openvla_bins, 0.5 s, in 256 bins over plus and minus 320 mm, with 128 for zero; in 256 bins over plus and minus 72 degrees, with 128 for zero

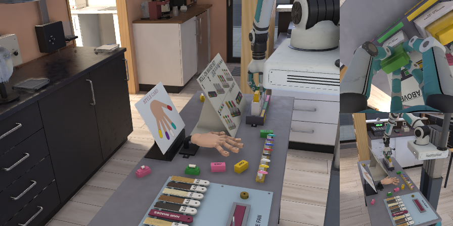R 423 -115 1702, 10 92 38, -93 -5 36, 19, tips 0 -21 146, 31 -10 146, 9 13 146, -9 13 145, -31 -10 146. Base. Camera 725, -6 -91 -40

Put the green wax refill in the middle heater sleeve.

128 128 128 128 128 128 44 128 120 131 138 126 132 131 136 132 126 136 131 118 125 132 128 128 128
